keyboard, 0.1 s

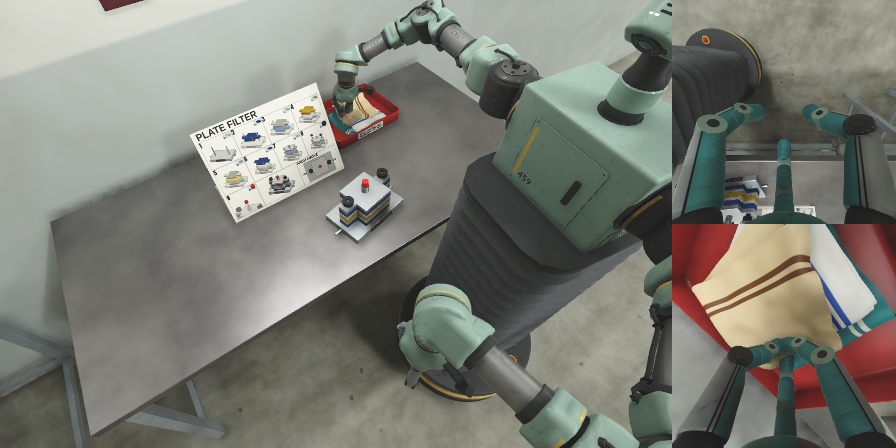R -5 856 1138, -4 95 31, -58 23 -78, 0, tips 0 -7 147, 6 0 146, -8 9 147. L 129 733 176, 0 100 0, -46 0 -89, 50, tips 0 33 147, 29 -17 147, -29 -16 147. Base. Camera 913, -4 82 57, 100 5 0

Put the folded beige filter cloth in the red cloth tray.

R> d1 f1 s3 k1 l1 z47 L> x1
